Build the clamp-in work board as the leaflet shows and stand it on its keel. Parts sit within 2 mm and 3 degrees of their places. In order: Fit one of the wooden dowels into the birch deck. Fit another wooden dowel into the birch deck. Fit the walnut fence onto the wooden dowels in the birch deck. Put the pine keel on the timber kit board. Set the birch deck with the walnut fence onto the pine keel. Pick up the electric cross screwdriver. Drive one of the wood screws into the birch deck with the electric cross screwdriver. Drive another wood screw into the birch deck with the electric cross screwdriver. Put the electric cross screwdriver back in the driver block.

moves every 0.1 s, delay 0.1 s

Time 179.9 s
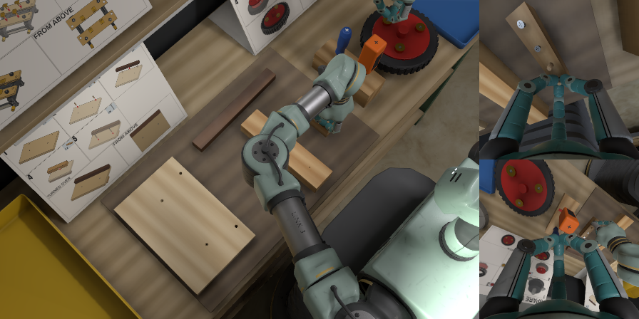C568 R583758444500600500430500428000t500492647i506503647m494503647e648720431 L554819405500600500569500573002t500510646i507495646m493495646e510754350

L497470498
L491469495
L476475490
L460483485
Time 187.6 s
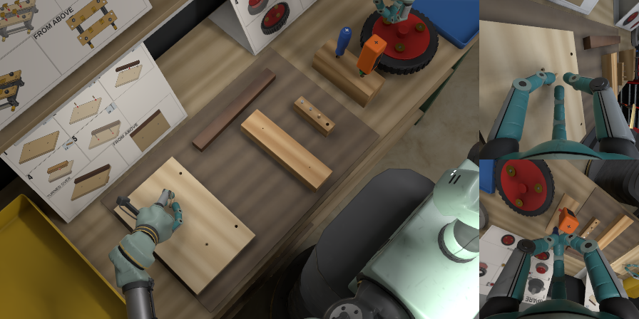C568 R583758444500600500430500428000t500492647i507503647m493503647e649721431 L454820351521567571520426564016t500516646i513492647m486492647e465771243

L500502500501502501500
L500505501501503503500
L500507501501504503500
L501506500
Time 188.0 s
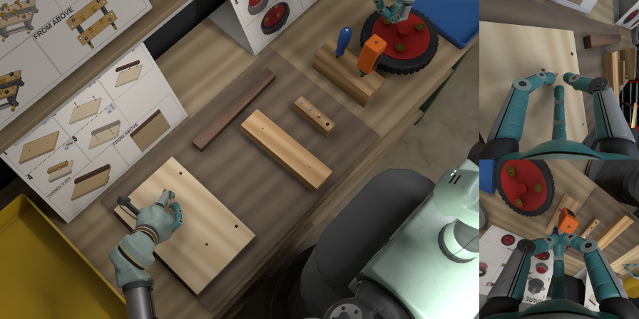C568 R583758444500600500430500428000t500492647i507503647m493503647e649721431 L454822351522567571522426563016t500516646i513492647m486492647e465771243

L501505499
L501504499
L500503499500500501500
hold
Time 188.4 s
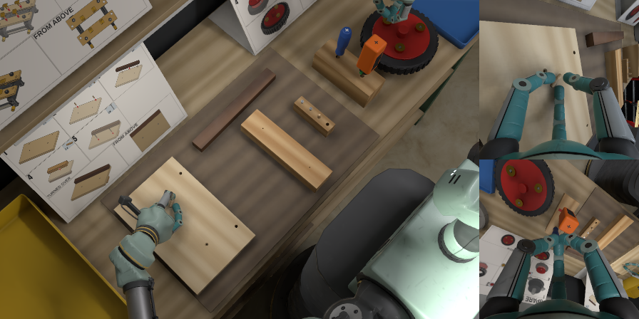C568 R583758444500600500430500428000t500492647i507503647m493503647e649721431 L454824351522567571524426563016t500516646i513492647m486492647e465772244

hold
hold
Rt500503498 Lm501498500
L501499500
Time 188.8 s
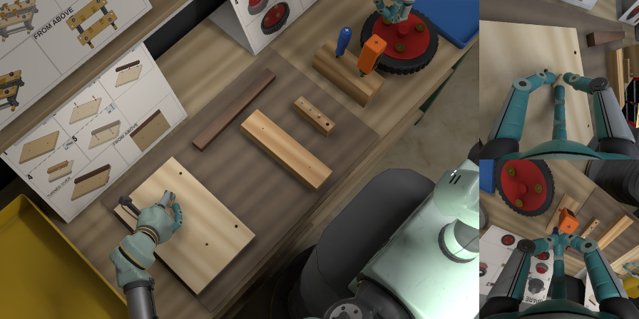C568 R583758444500600500430500428000t500492647i507503647m493503647e649721431 L454824351522567571524426563015t500516646i514492647m486493646e465773244

Lt500498500i498501500m503499500
Lt500496500i496502500m504501500
Lt500496500i495502500
Lt500496501i495503500m504502501
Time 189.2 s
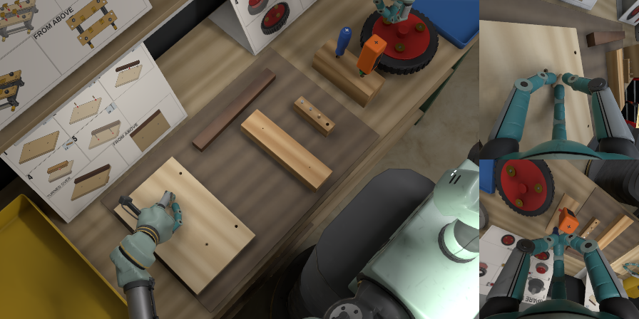C568 R583758444500600500430500428000t500491646i507503647m494503647e648721431 L454824351522567571524426563010t500513646i511494647m489494646e465773244

L501499499t500496500i495503499m504502500
Lt500495500i499501500m501500500
Lt500495500
Rm504497498 Lt500495500m499499500
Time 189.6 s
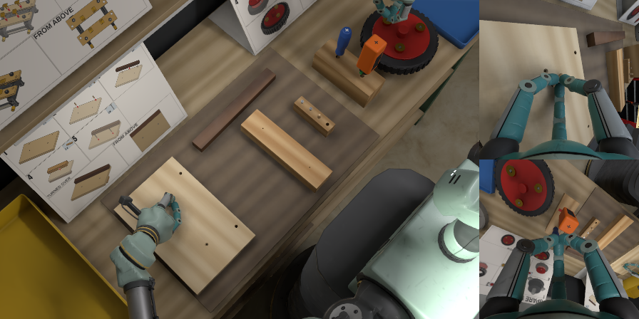C568 R583758444500600500430500428000t500491646i507503647m494503647e648721431 L454824351522567571524426563003t500508647i509496647m490495647e465773244

Lt500498499i495502498m505502498
Lt500496496i490505495m510505495
Lt500499498i494503497m506503497
Lt500498499i494503498m506502498
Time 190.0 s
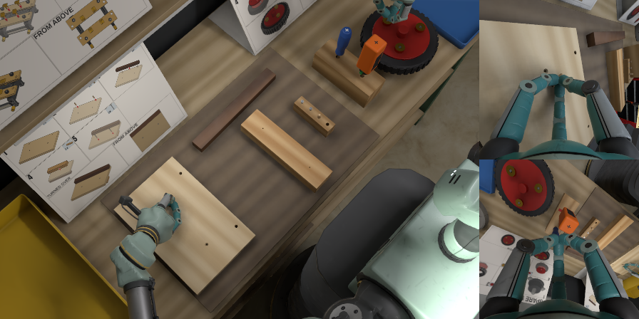C568 R583758444500600500430500428000t500491646i506503647m493503647e649721431 L454824351522567571524426563000t500507646i507497647m492496646e465773244

Lt500497499m505502498
hold
Li495502497
hold
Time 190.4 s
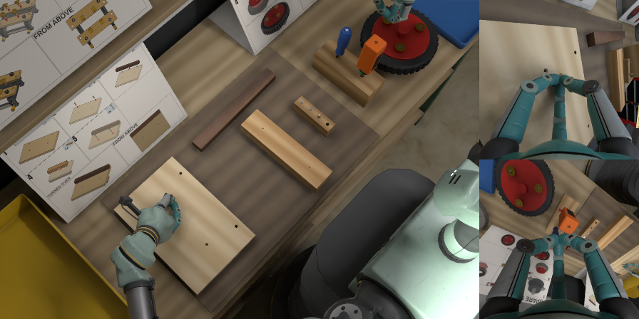C568 R583758444500600500430500428000t500491646i506503647m493503647e649721431 L454824351522567571524426563000t500508647i507497647m492497646e465773244

Rm505497497
hold
hold
L501493501496500501500
